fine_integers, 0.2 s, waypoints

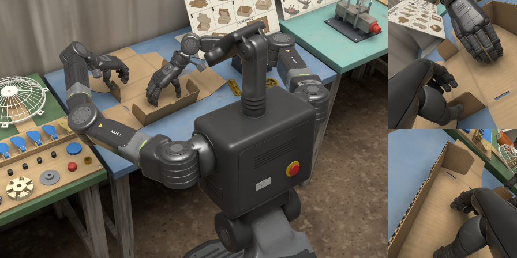R 540 -23 16, 0 1 -100, 2 100 1, 83, tips 16 -4 125, 21 92 126, 5 96 125, -12 98 122, -27 97 106. L 651 107 65, 1 -20 -98, -7 98 -20, 32, tips 15 -24 124, 21 -71 125, 4 -70 125, -13 -72 121, -28 -74 109. Base. Camera -655 684 1211, 59 -41 -69, -55 -84 3
54005,-2332,1633,321,31380,233,8333,1581,-411,12462,2084,9196,12589,450,9648,12486,-1238,9763,12153,-2747,9742,10563,65113,10730,6533,-1141,31179,-3107,3179,1492,-2373,12448,2095,-7068,12529,407,-7036,12527,-1259,-7169,12136,-2773,-7357,10942,0,0,0

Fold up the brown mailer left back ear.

53899,-2531,308,294,31452,259,6815,1530,741,12565,2085,9097,12640,419,9333,12551,-1235,9710,12190,-2740,9755,10556,65744,11827,5744,-1452,31359,-1384,2296,1488,-2869,12447,2095,-6573,12529,407,-6533,12527,-1261,-6677,12137,-2773,-6850,10942,-7,-3,2
